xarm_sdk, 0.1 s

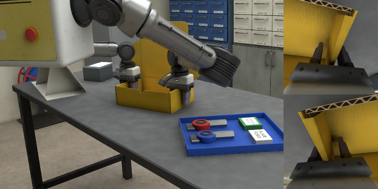R 463 -301 32, 0 1 -100, 23 97 1, 42. L 533 -53 43, 0 0 -100, 26 97 0, 42. Base. Camera -908 -695 484, 89 36 -28, 36 -93 -7
right.set_servo_cartesian([462.6, -300.6, 32.3, 179.4, 0.0, 166.5])
right.set_gripper_position(382)
left.set_servo_cartesian([532.5, -53.4, 43.0, 179.9, 0.1, 164.9])
left.set_gripper_position(384)
base.move(0.0, 0.0, 0.0)

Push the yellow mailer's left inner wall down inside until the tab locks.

right.set_servo_cartesian([460.9, -300.7, 24.6, 179.6, 0.1, 166.5])
left.set_servo_cartesian([531.6, -53.5, 53.0, 180.3, 0.0, 164.8])
base.move(-0.1, 0.0, 0.0)
